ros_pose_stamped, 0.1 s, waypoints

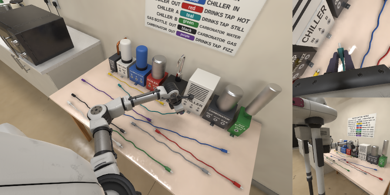R 816 29 112, 31 -31 -90, -71 -70 0, 17. Base. Camera 267 -66 829, 54 35 -76, 57 -82 3
pose: {position: {x: 0.8163, y: 0.0288, z: 0.1116}, orientation: {x: 0.898, y: -0.377, z: 0.208, w: 0.085}}
gripper: {position: 0.0174}
base: {forward: 0.0000, left: 0.0000, turn_left: 0.000}

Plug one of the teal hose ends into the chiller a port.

pose: {position: {x: 0.8210, y: 0.0191, z: 0.1089}, orientation: {x: 0.937, y: -0.265, z: 0.218, w: 0.061}}
gripper: {position: 0.0000}
base: {forward: -0.0002, left: 0.0002, turn_left: 0.000}
